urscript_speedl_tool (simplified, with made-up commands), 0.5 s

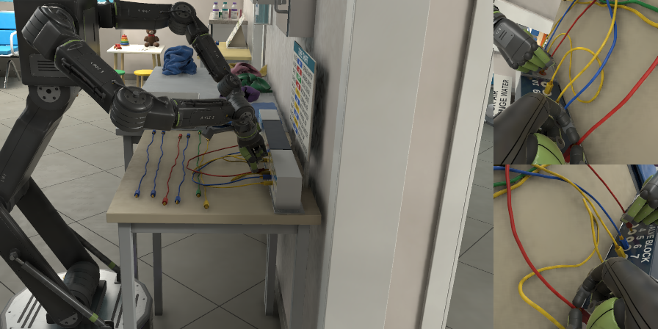R 46 570 1482, 38 91 -17, -7 21 98, 0, tips 18 37 106, 19 55 108, 7 44 67, -10 42 60, -21 41 54. L 36 562 1714, 47 88 2, -3 0 100, 0, tips 17 -36 107, 19 -54 108, 7 -44 67, -10 -42 59, -21 -40 54. Base. Camera 597, 1 34 94, 100 -3 0

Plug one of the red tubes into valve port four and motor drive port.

right: speedl(in_tool([-0.019, 0.001, 0.002, 0.01, -0.06, 0.01]), a=5)
right: rq_move(255)
right: set_thumb([0.000, 0.000, 0.000])
right: set_index([0.000, 0.000, 0.000])
right: set_middle([0.000, 0.000, 0.000])
right: set_ring([0.000, 0.000, 0.000])
right: set_little([0.000, 0.000, 0.000])
left: speedl(in_tool([-0.020, 0.001, 0.010, 0.00, 0.00, 0.00]), a=5)
left: rq_move(255)
left: set_thumb([0.000, 0.000, 0.000])
left: set_index([0.000, 0.000, 0.000])
left: set_middle([0.000, 0.000, 0.000])
left: set_ring([0.000, 0.000, 0.000])
left: set_little([0.000, 0.000, 0.000])
set_base([0.000, 0.000, 0.000])
